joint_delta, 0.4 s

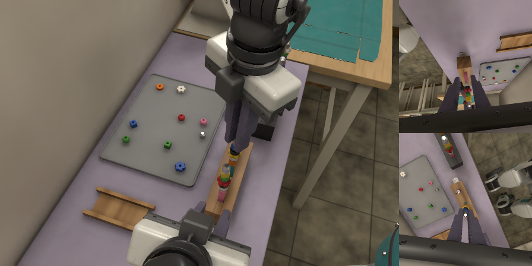R joints 109 49 -94 120 -74 93 -162, 375 -188 160, 0 0 -100, -79 61 0, 12. L joints 108 29 -117 112 -56 27 145, 384 -72 111, -5 -70 -71, 100 -7 -1, 28. Torso joints 305. Base. Camera 355 151 605, 14 -59 -79, -96 -27 3

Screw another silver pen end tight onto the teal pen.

R526502470501511480780495 B500500500
